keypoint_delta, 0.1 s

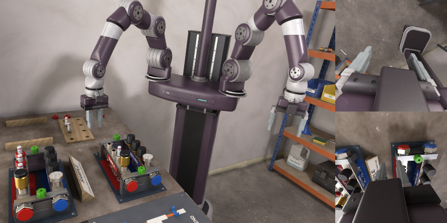R -249 448 934, 0 100 -1, 80 0 60, 27. L 482 373 879, 0 100 0, -94 0 35, 94. Base. Camera 600, 4 36 93, 100 -10 0

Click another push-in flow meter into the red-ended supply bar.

R458515543497499496501499505 L500500500 B500500500
